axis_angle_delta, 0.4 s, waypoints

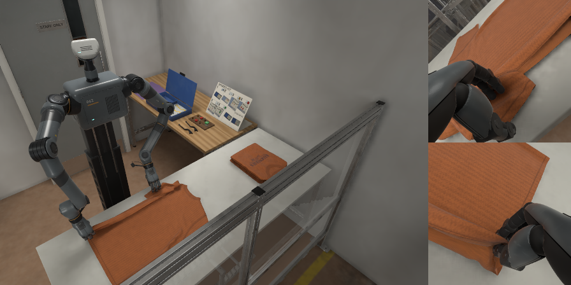R 398 -323 847, -35 18 -92, 94 -1 -35, 0, tips 18 47 120, 25 58 125, 6 55 124, -13 51 121. L 320 116 837, 0 0 -100, -99 14 0, 51, tips 17 -13 123, 27 -80 125, 6 -81 125, -16 -81 121. Base. Camera 1533 -473 2195, -58 54 -60, 67 74 2

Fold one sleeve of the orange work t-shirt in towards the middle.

right position: -0.1 0.0 -0.1; rotation: 0.95 -0.11 0.30 0.3; thumb: 0.3 2.1 -1.1; index: -0.2 -2.1 -0.9; middle: 0.0 -1.0 -0.5; ring: 0.0 0.0 0.0
left position: 0.0 0.1 -0.2; rotation: -0.07 0.42 -0.91 0.8; gripper: 5.2; thumb: 0.0 0.1 0.0; index: 0.0 0.0 0.0; middle: 0.0 0.0 0.0; ring: -0.1 -0.1 0.0
base: 0.0 0.0 0.0
